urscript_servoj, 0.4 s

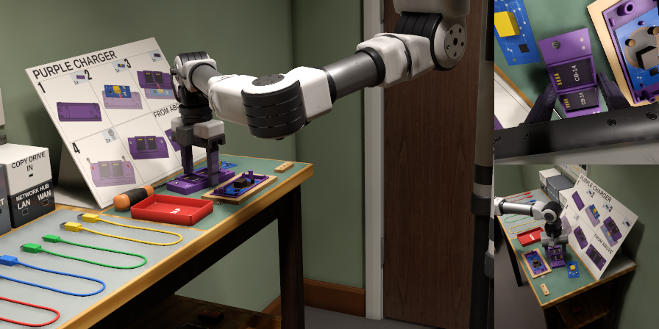R joints -51 80 92 113 100 92 63, 691 -45 15, -1 0 -100, -83 56 0, 63. Torso joints 614. Camera 292 1515 518, 18 -94 -29, -98 -18 -5
servoj([-0.8962, 1.3961, 1.6013, 1.9674, 1.7377, 1.6108, 1.0943])
rq_move(110)
set_torso([0.614])

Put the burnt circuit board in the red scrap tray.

servoj([-0.8960, 1.4074, 1.5860, 1.9721, 1.7224, 1.6207, 1.0908])
rq_move(87)
